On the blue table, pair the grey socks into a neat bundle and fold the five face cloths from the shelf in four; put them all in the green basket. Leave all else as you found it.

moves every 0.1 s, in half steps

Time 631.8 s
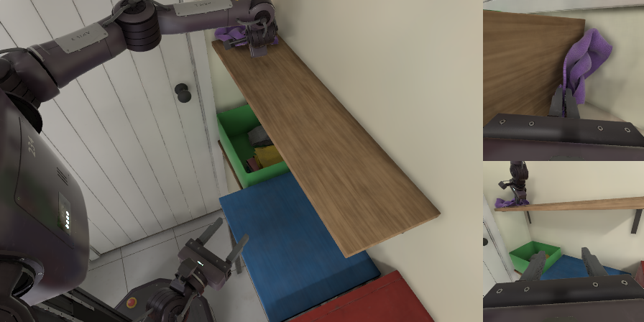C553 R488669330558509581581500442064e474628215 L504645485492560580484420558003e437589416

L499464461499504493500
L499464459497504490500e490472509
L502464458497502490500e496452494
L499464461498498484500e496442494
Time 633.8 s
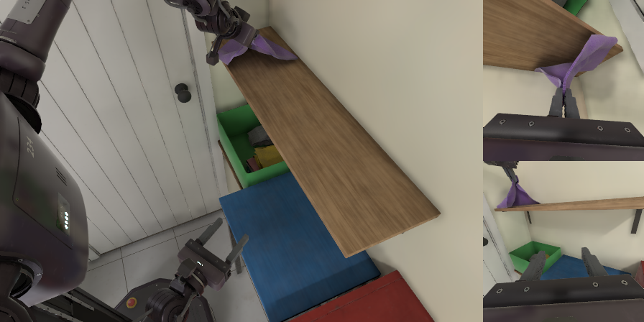C553 R488669330558509581581500442064e474628215 L501620451537563568421482559003e409561427

L493486463484494474500
L494486461485494473500
L494488461487494473500
L491488462486494475500
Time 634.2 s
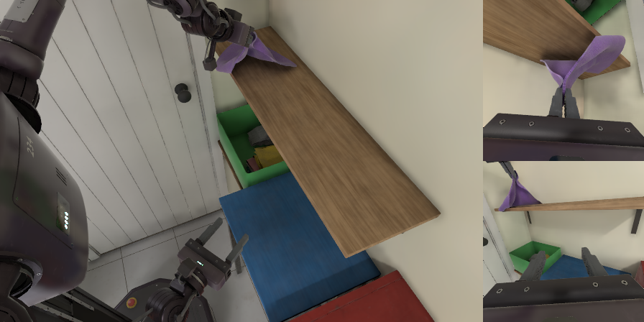C553 R488669330558509581581500442064e474628215 L500617442546562563417504556003e403562430

L492488460484494474500e484496502
L492488460484494474500e486488499
L492490460486494475500e487492499
L492492460486494475500
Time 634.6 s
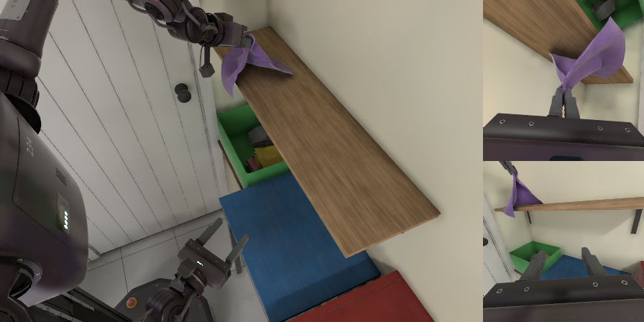C553 R488669330558509581581500442064e474628215 L499616434555559559418526550003e399560430

L493494465487494478500
L495494474491496484500
L496498483496498490500
L496498490496500494500
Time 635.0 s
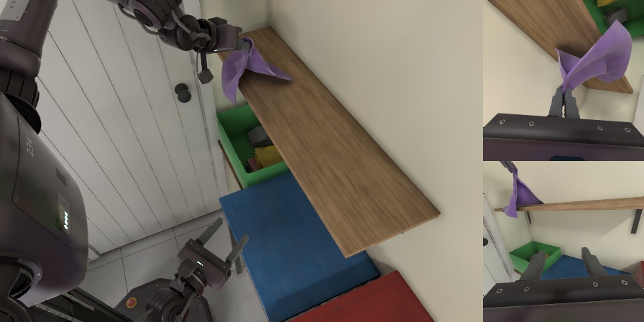C553 R488669330558509581581500442064e474628215 L498615429560556557420538546003e398561431

hold
hold
hold
hold
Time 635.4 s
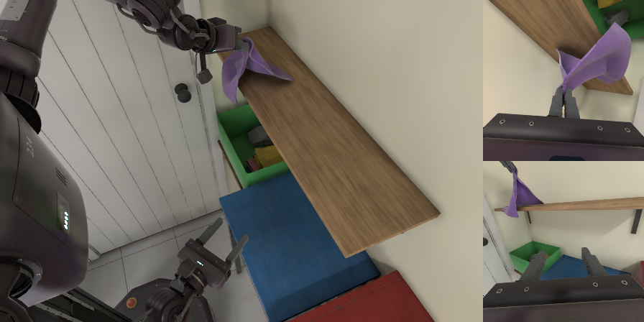C553 R488669330558509581581500442064e474628215 L498615429560557556420539546003e397562431

hold
hold
hold
hold
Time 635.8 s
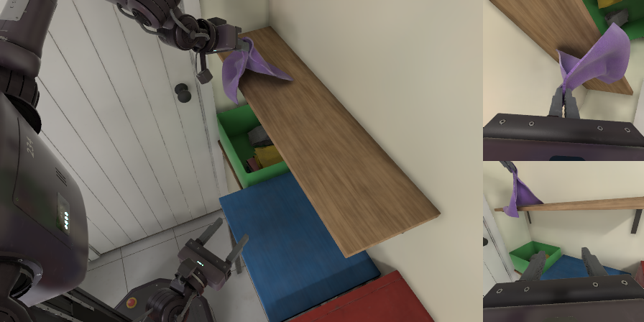C553 R488669330558509581581500442064e474628215 L498615429560557557420539546003e397562431

hold
hold
R498500499500500500464 L497498492496498494500
R498500499500502500500 L497498486491498490500
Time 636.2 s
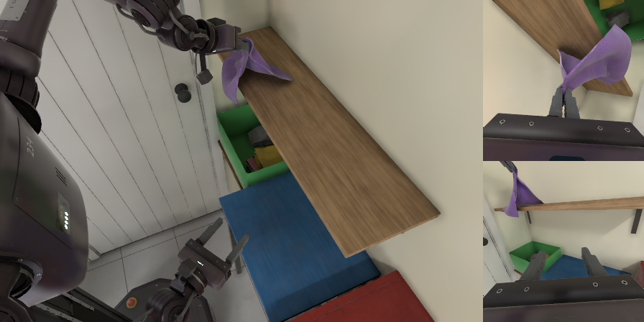C553 R488669330558509581581500442064e474628215 L498615428561556556421542545003e397562431

R497502501 L494500476486498486500
R496504500500504500500 L493500469481498482500
R496504500 L495502464478498480500
R495506502500504500500 L497504460478498480500
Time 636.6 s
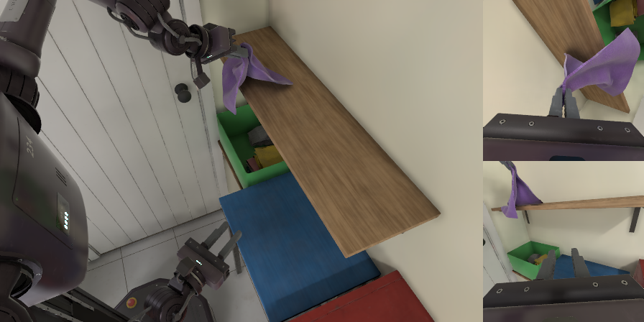C553 R488670331560509579580500440028e473630216 L497615421568555549427558536003e394564433

R497506503 L497504458480498479500
R497506501500504500500 L499504454480500479500
R497506501501504498500 L502504451478500480500e500502500
R495508502501504498500 L501506449478498480500
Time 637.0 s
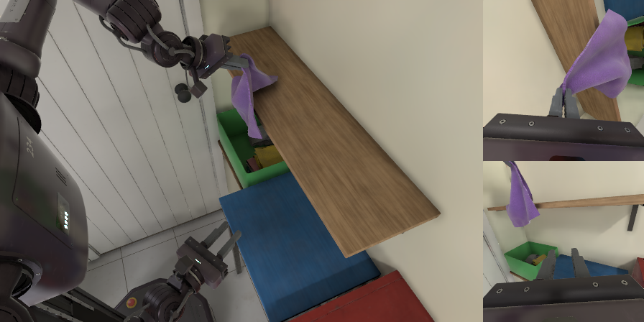C553 R487672332562509578578500437028e473633219 L498617412575551541436573525003e393566434

R495508502500504500500 L499506448480498479500
R495508502500504500500e491516507 L500506446480498479500
R497508503500504500500e486516503 L503506445480498481500
R495508502500504500500e486518503 L503508443480500481500
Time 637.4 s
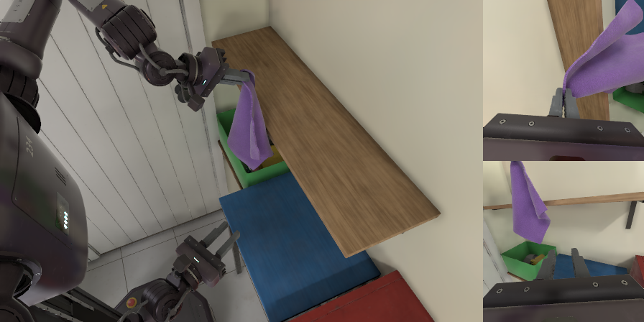C553 R487674333565509576576500435028e471636220 L499619400582546535448584512003e396566433

R495508502500504500500 L505512439483504484500
R495510502502506501500 L504516437486506488500
R497510503500506500500 L506522431486508488500
R494510504500506500500e483520510 L507528428487510488500e546506488
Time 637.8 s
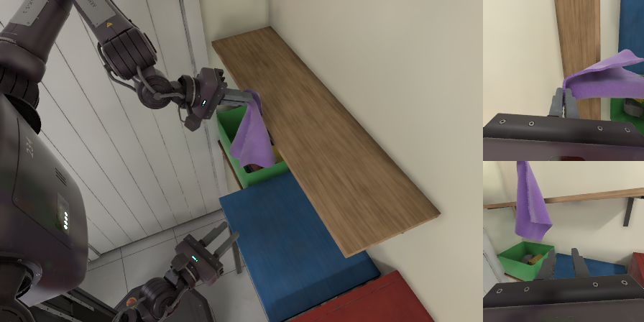C553 R486676333568509573573500432028e469640223 L500623386587541526457590504003e404568432

R494512504500506500500e477522508 L510534422487510488500e556506484
R494514504500506500500e479522509 L509536419487510490500e562514480
R494512504500506500500e481522510 L508536421487508490500e561518477
R494510504500504500500e482518508 L507532428488508491500
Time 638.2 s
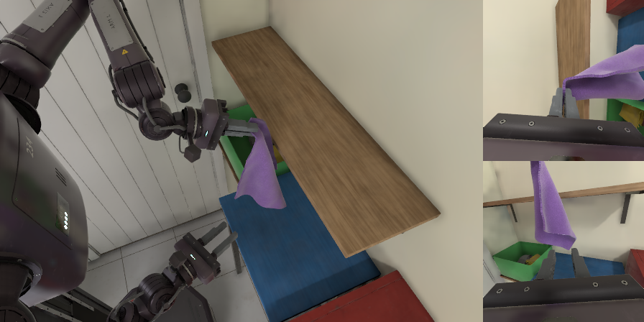C553 R485679335571509570570500429028e464645224 L503631370592536517464593498003e417570428

R495508502500504500500e483514504 L505526444492506493500
R495504502e487510501 L502516462495504496500
R496502500 L499506480497502497500
hold
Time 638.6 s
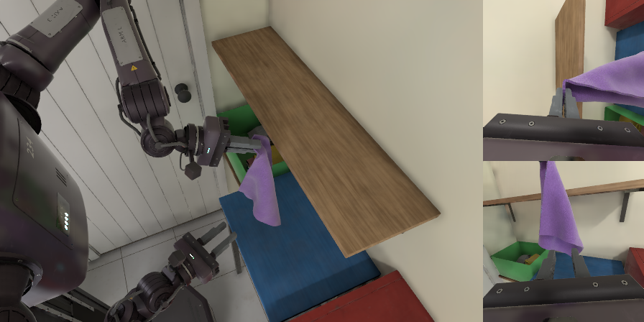C553 R485681335572509569569500428028e461647225 L504635363593534513466594495003e424572424

hold
hold
hold
R498504499 L496504499e500504500
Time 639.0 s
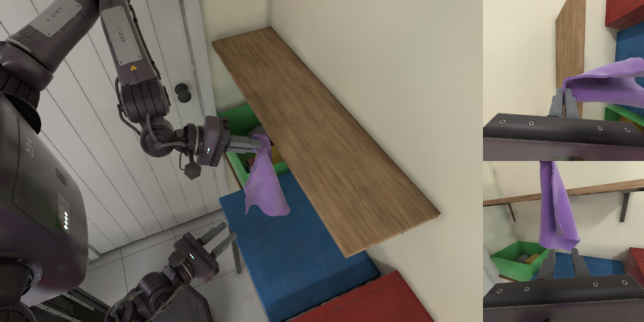C553 R485681335572509569569500428028e461647225 L504635363593534513466594496003e424571424

R498516499e499518502 L496516499e500516500
R497532501e499534502 L496532499e501528498
R497544501e499542502 L499542497e502532494
R498550499e499544504 L499548497e506530491
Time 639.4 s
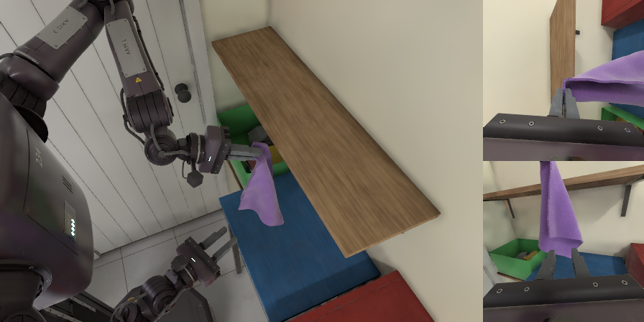C553 R485689335572509569569500428028e460654225 L504643363593534513466594495003e424577424

R499544497e499542502 L496542499e504532495
R499540497e502542501 L496538499e501536498
R496542499e502542501 L496540499e500540500
R496540499e501542503 L498540499500500500500e501538498
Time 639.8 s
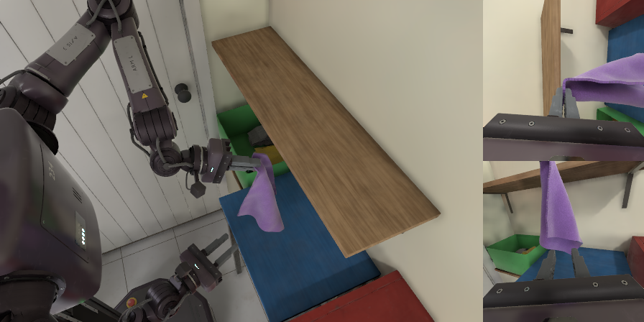C553 R485699335572509569569500428028e460663225 L504653363593534513466594496003e424586423

R497538501e502542501 L498538499e501538498
R500530500e503540499 L497528497e497546503
R498516499e504526500 L496514499e495538507
hold
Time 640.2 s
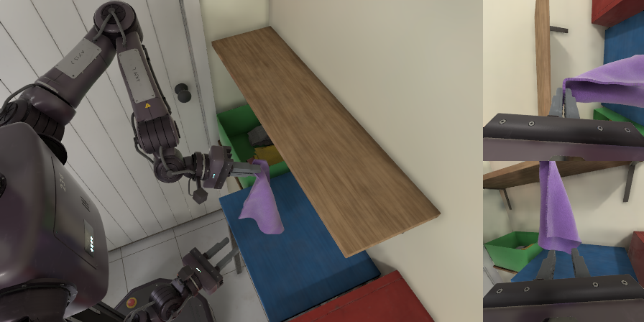C553 R485704335572509569569500428028e461671225 L504658363593534513466594496003e423595424

hold
L497500497
hold
hold
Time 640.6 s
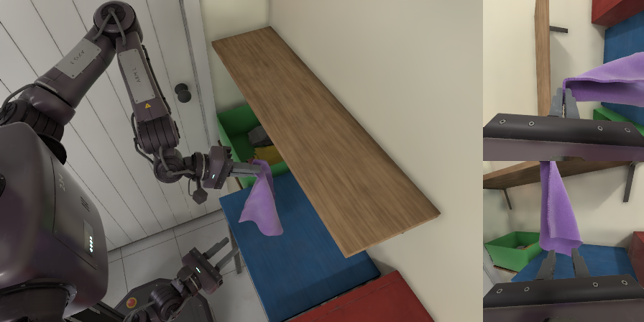C553 R485704335572509569569500428028e461671225 L504659363593534513466594496003e424595424

Le499506504
L497498497e486534518
Le474556528
Le469560529
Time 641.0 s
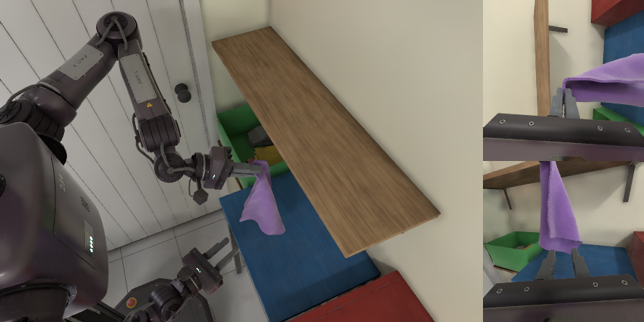C553 R485704335572509569569500428028e461671225 L504659363593534513466594496003e420603428

Le469556524
Le471550519
Le473546513
Le477544510
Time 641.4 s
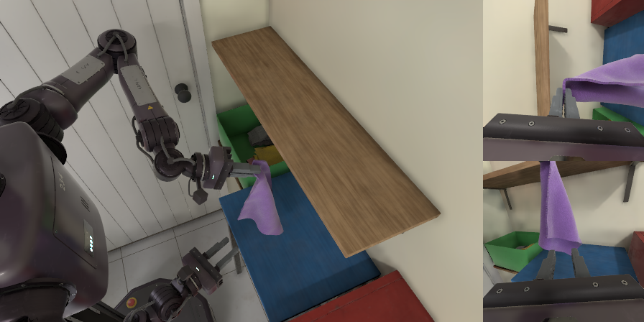C553 R485704335572509569569500428028e461671225 L504659363593535513466594495003e413616432

Le478544506
Le481542503
Le482540501
Le484542498
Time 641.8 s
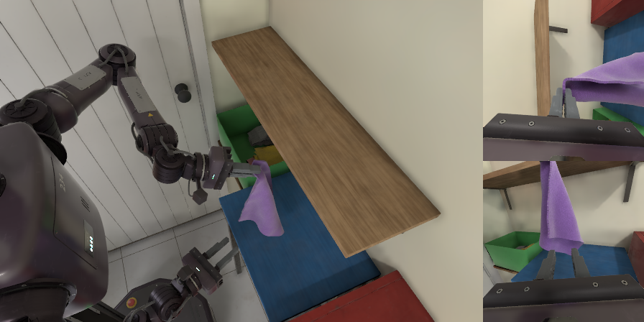C553 R485704335572509569569500428028e461671225 L504659363593535513466594495003e409626433

Le487544495
Le488548491
Le489548489
Le489552485
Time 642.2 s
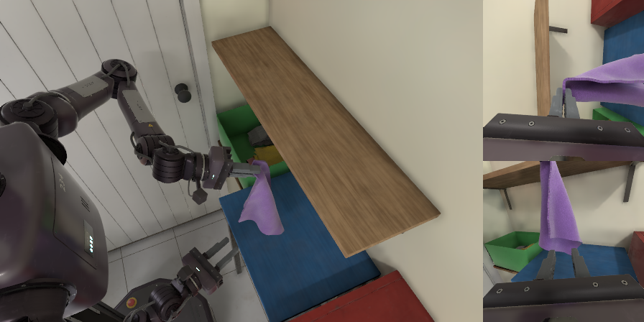C553 R485704335572509569569500428028e461671225 L504659363593534513466594496003e406637432

Le490556481
Le489556478
Le487560473
Le486566466
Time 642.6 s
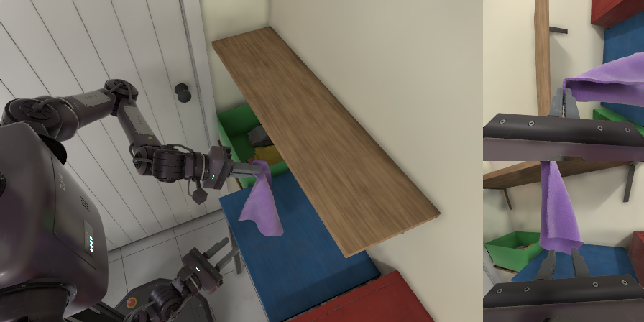C553 R485704335572509569569500428028e461671225 L504659363593535513466594495003e403650427

Le488550471
L497498501
hold
hold
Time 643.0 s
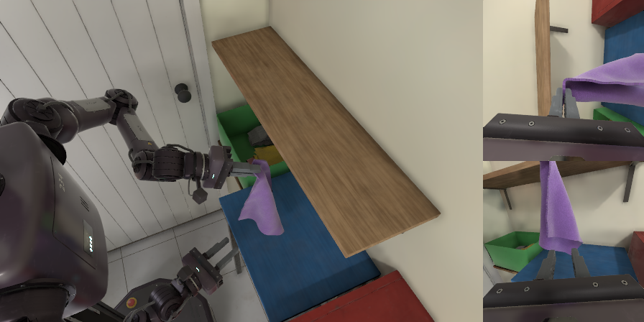C553 R485704335572509569569500428028e461671225 L504658363593534513466594496003e401656424

hold
hold
hold
hold
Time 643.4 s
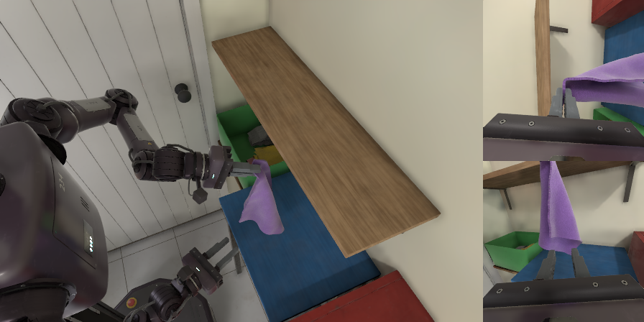C553 R485704335572509569569500428028e461671225 L504658363593534513466594496003e401656424

hold
hold
hold
hold
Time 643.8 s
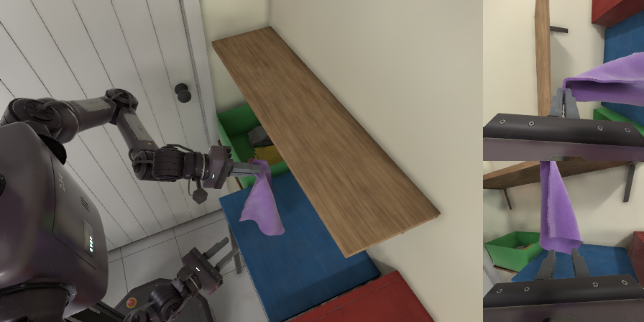C553 R485704335572509569569500428028e461671225 L504658363593534513466594496003e401656424

hold
hold
hold
hold
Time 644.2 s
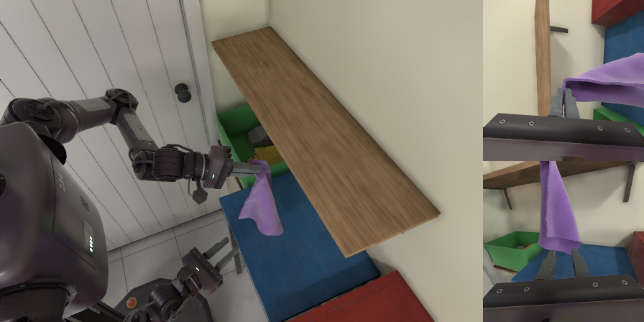C553 R485704335572509569569500428028e461671225 L504658363593534513466594496003e401656424

hold
hold
hold
hold
